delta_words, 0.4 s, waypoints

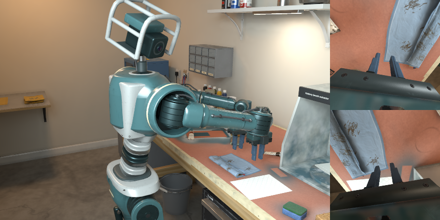R 421 612 1327, -2 100 -2, 91 3 42, 28. L 361 615 1460, -4 100 -2, -90 -4 -42, 28. Base. Camera 668, 0 28 96, 100 1 0

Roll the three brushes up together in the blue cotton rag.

R left 5 down 45 near 1 tipaway 0 L left 7 down 43 near 7 tipaway 0 B500500500
